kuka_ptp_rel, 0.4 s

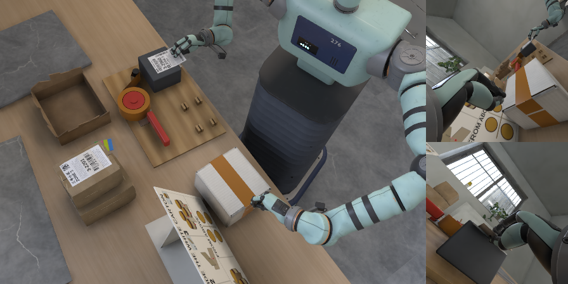R joints -44 59 -25 118 -74 -90 168, 221 -434 87, 82 -32 -47, 44 -17 88, 0, tips 13 37 103, 18 45 105, 2 46 106. L joints 90 57 -108 80 -3 51 53, 534 108 165, 3 -47 -88, -5 88 -47, 0, tips 10 -35 102, 19 -38 104, 4 -42 105. Torso joints 237. Base. Camera 998 182 1282, -42 -23 -88, -60 80 8

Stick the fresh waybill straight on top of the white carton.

R: PTP_REL {A1 -4.72, A2 1.74, A3 2.18, A4 4.80, A5 0.29, A6 -1.14, A7 -0.65}
R: SET_thumb({thumb_x 0.4, thumb_y 0.9, thumb_z -0.8})
R: SET_index({index_x 0.1, index_y 1.3, index_z 2.0})
R: SET_middle({middle_x -0.1, middle_y 1.1, middle_z 1.4})
L: PTP_REL {A1 -0.01, A2 0.44, A3 0.05, A4 0.61, A5 0.06, A6 -0.24, A7 -0.13}
